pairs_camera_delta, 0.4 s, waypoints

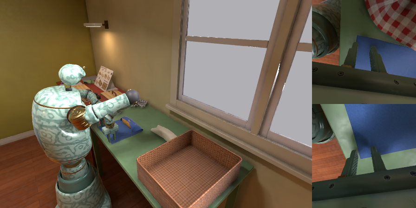R -337 273 1285, 1 91 42, 79 -27 55, 30. L -492 188 1469, 0 90 44, 79 -26 55, 27. Base. Camera 819, 0 -90 -43

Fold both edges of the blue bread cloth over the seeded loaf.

R: position x=+0 y=+0 z=+0 | L: position x=+1 y=+0 z=+1 rotation rx=+0.0 ry=+0.0 rz=+0.0 | base forward=+0 left=+0 turn_left=+0.0
